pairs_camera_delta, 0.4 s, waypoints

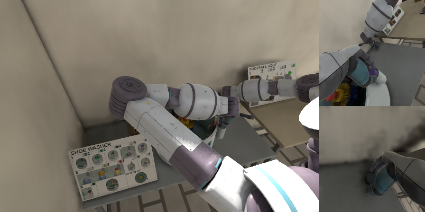R 521 -2 1464, 4 74 67, 50 -60 63, 55, tips 21 20 153, 34 96 155, 9 96 154. L 358 96 994, 2 73 68, -27 66 -70, 22, tips 21 -35 152, 34 -77 155, 8 -78 154. Base. Camera 1021, -3 -74 -67

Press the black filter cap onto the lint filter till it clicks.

R: position x=+0 y=+2 z=+1 grip=-4 thumb thumb_x=+0 thumb_y=+3 thumb_z=+0 index index_x=+0 index_y=-4 index_z=+0 middle middle_x=+0 middle_y=-3 middle_z=+0 | L: position x=+0 y=+0 z=+0 grip=-15 thumb thumb_x=+0 thumb_y=-8 thumb_z=-1 index index_x=-1 index_y=+5 index_z=-1 middle middle_x=+0 middle_y=+3 middle_z=-1 | base forward=+0 left=+0 turn_left=+0.0
